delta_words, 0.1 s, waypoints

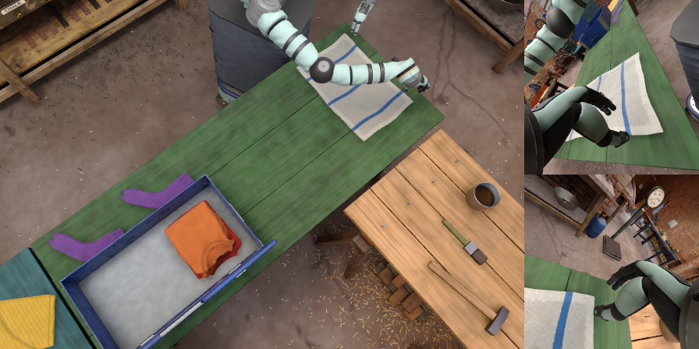R 617 1378 801, 1 100 0, 99 -1 15, 41, tips 13 12 105, 18 66 105, 3 66 105. L 410 1374 1085, 0 100 0, 37 0 93, 42, tips 12 -12 104, 17 -66 105, 3 -67 105. Base. Camera 1470, 2 95 31, 100 -2 0

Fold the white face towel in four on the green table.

R right 3 down 7 near 4 tipaway 0 open 1t500500500i500500500m501500500 L left 17 down 10 away 6 cw 4 close 1t500500500i500500499m500500501 B500500500
